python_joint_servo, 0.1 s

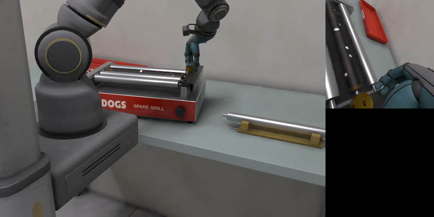R joints 52 34 36 94 21 43 -79, 527 -97 143, 0 0 -100, 75 67 0, 48, tips 16 5 105, 18 66 105, 3 66 105. Torso joints 542. Base. Camera -446 -456 398, 84 40 -36, 43 -90 1
arm.servo_j([0.902, 0.598, 0.623, 1.643, 0.371, 0.743, -1.385])
arm.gripper.move(0.048)
arm.move_thumb(0.016, 0.005, 0.105)
arm.move_index(0.018, 0.066, 0.105)
arm.move_middle(0.003, 0.066, 0.105)
torso.move(0.542)
base.move(0.000, 0.000, 0.000)

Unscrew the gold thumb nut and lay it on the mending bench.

arm.servo_j([0.843, 0.619, 0.611, 1.607, 0.353, 0.728, -1.339])
arm.gripper.move(0.044)
arm.move_thumb(0.010, 0.010, 0.104)
